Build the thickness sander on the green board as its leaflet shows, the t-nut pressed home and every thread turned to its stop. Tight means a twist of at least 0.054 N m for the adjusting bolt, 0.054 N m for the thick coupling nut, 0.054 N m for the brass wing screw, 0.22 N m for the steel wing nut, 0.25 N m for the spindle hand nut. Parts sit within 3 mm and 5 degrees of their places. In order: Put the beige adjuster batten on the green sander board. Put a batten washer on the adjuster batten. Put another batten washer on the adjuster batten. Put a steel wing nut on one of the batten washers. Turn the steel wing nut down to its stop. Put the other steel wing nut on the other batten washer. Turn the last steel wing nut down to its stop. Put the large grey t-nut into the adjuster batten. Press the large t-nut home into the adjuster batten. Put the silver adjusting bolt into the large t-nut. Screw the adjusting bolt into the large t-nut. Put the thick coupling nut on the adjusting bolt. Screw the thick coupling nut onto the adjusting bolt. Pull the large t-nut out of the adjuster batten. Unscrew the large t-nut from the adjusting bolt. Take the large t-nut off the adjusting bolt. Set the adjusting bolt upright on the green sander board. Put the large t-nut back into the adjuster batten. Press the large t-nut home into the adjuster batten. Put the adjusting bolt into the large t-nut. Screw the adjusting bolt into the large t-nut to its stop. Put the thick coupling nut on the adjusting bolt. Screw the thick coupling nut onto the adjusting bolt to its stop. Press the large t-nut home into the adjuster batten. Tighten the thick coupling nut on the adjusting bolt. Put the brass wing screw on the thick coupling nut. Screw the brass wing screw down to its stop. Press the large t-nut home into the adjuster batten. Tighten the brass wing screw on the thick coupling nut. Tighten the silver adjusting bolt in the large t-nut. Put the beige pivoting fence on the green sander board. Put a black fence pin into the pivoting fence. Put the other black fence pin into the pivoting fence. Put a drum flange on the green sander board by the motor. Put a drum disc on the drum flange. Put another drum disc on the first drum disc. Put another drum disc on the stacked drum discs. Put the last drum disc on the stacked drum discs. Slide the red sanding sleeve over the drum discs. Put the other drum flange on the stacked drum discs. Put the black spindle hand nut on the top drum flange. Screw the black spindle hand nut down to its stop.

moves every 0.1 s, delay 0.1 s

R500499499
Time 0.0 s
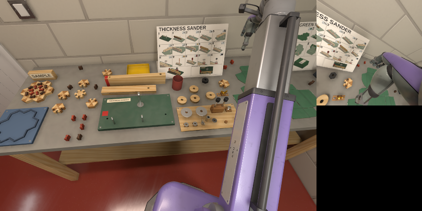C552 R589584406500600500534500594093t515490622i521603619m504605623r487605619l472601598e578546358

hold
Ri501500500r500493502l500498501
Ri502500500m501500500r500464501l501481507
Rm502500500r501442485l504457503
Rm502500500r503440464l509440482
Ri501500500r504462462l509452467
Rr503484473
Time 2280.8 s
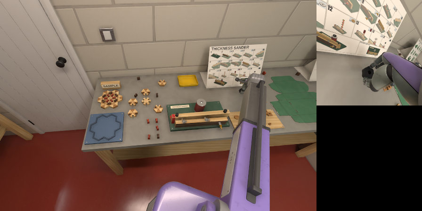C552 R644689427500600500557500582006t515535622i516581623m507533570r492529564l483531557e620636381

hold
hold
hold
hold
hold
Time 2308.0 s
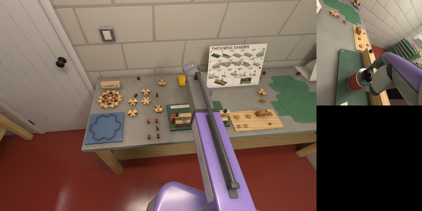C552 R563674395501600500585499447014t516525621i515575623m507533570r492528565l483531556e538623381

R500499498501445500500t500495500i500502500m500500501r500500501
R500499498501443500500t499493500i500504500m500502505r500500504l500500502
R501499498501443500500t498493500i499503500m500501510r499502508l500500508
R502498499501443500500t499496501i500501500m500502512r499501506l500500509
R501498499501443500500t500499501i500499500r499501504l499502510
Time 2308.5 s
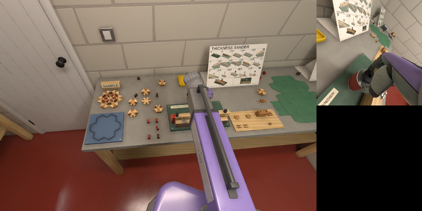C552 R563674395500600499596501528023t516518621i515579623m507534575r492529569l483531559e538622359

R501499498501443500500t500501500m499502504r500501503
R501499498501443500500i500499500m499501503r500501503l500501505
R501499499501443501500m500501503r500501503l500501503
R501498499501443501500r500501502
R502498499501443501500m500501502
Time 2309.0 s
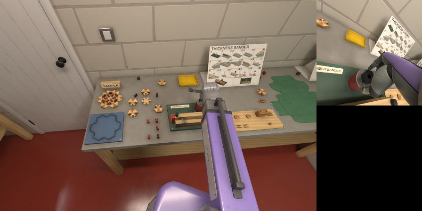C552 R562674395501600498530502595024t515517622i515578623m506536585r492531577l482532569e554622343

R502498500501443502500r500500501l501500501
R501499500501443502500
R501498500501443502500
R501498499500442502500
R501498500499442501500
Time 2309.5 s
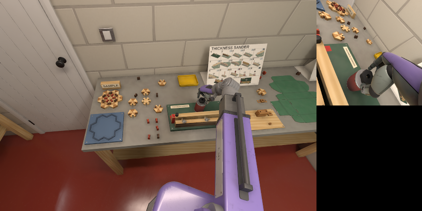C552 R562674395502600500437501578025t515517622i515578623m506537587r492531578l482532570e575622351

R501499500499444501500
R501499499499450501500
R501499499499458501500
R501498499499474501500
R501498499499489501500
